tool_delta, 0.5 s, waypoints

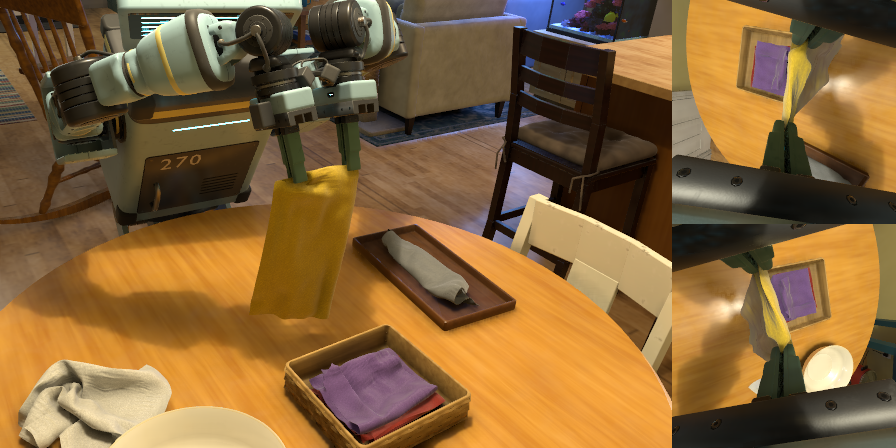R -39 396 904, 25 93 -27, 52 -37 -77, 2. L 43 397 960, 15 93 -33, -52 36 77, 3. Base. Camera 717, 2 47 88, 100 -5 0

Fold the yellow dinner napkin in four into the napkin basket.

R500500500500500500501 L500500500500500500497 B500500500
